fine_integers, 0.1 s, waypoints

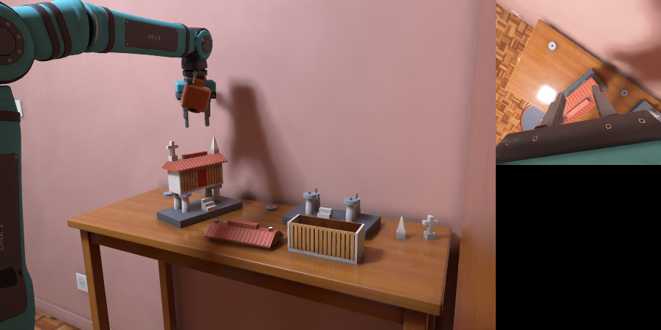R 385 552 259, -4 19 -98, 98 19 0, 50. Camera 448 -567 349, 7 98 -20, 100 -8 -4
38509,55163,25865,-18969,-23082,-1845,4977

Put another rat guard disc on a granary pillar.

34197,59995,26200,-19124,-23000,-1731,4977
